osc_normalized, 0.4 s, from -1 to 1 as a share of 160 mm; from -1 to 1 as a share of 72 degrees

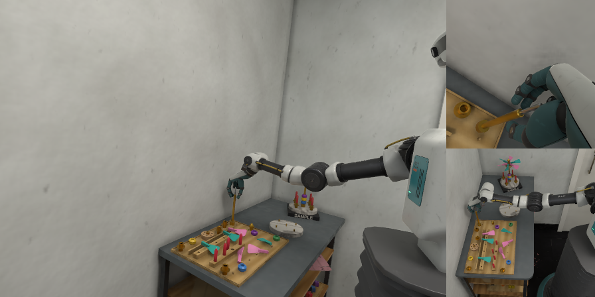R 649 -511 164, 0 0 -100, 96 -27 0, 23, tips 15 29 124, 24 66 125, 6 67 125, -10 40 66, -21 39 60. Base. Camera 308 711 545, 33 -94 -12, -94 -34 9

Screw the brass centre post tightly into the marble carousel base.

[0.002, 0.003, -0.026, 0.000, 0.000, 0.000, 0.65, 0.000, -0.025, 0.007, 0.000, -0.001, 0.004, 0.000, -0.008, 0.004, 0.000, 0.000, 0.007, -0.004, 0.003, 0.002, 0.000, 0.000, 0.000]
